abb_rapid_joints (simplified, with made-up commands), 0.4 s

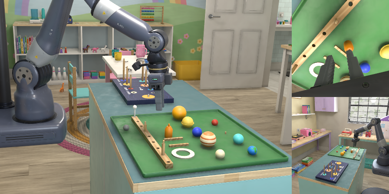R joints 29 33 84 0 58 -1, 482 -232 126, 9 -4 -100, 48 88 1, 26. Torso joints 447. Base. Camera 104 -1400 523, 26 92 -29, 97 -26 3
MoveAbsJ [29.0,32.8,83.6,0.4,58.0,-0.6], v10, fine, tool0;
g_MoveTo 25.7;
Set_torso [447.3];
Set_base [0.0,0.0,0.0];

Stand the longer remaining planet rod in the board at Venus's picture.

MoveAbsJ [38.8,37.4,76.3,-0.4,60.5,2.9], v300, fine, tool0;
